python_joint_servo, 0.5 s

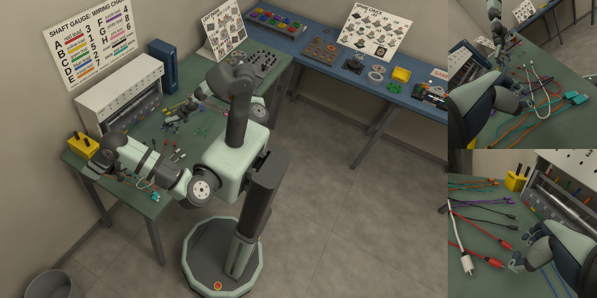R joints 108 50 37 110 8 6 -52, 484 -156 921, -13 35 -93, 94 35 0, 17, tips 13 18 90, 14 59 91, 5 37 62, -8 34 56. L joints 120 9 -15 95 -61 -35 -63, 427 158 978, -29 -12 -95, -10 99 -9, 7, tips 13 -26 104, 13 -53 105, 5 -37 63, -8 -34 55. Torso joints 806. Base. Camera -198 620 2106, 26 -56 -79, -85 -51 8
right.servo_j([1.881, 0.870, 0.652, 1.926, 0.132, 0.110, -0.906])
right.gripper.move(0.017)
right.move_thumb(0.013, 0.018, 0.090)
right.move_index(0.014, 0.059, 0.091)
right.move_middle(0.005, 0.037, 0.062)
right.move_ring(-0.008, 0.034, 0.056)
left.servo_j([2.102, 0.163, -0.262, 1.653, -1.060, -0.611, -1.104])
left.gripper.move(0.007)
left.move_thumb(0.013, -0.026, 0.104)
left.move_index(0.013, -0.053, 0.105)
left.move_middle(0.005, -0.037, 0.063)
left.move_ring(-0.008, -0.034, 0.055)
torso.move(0.806)
base.move(0.000, 0.000, 0.000)

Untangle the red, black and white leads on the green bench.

right.servo_j([1.795, 0.801, 0.667, 1.883, 0.088, 0.163, -0.878])
right.gripper.move(0.012)
right.move_thumb(0.014, 0.021, 0.090)
right.move_index(0.014, 0.058, 0.092)
right.move_middle(0.005, 0.037, 0.063)
right.move_ring(-0.008, 0.034, 0.054)
left.servo_j([1.909, -0.006, -0.157, 1.425, -0.992, -0.675, -1.104])
left.move_ring(-0.008, -0.034, 0.056)
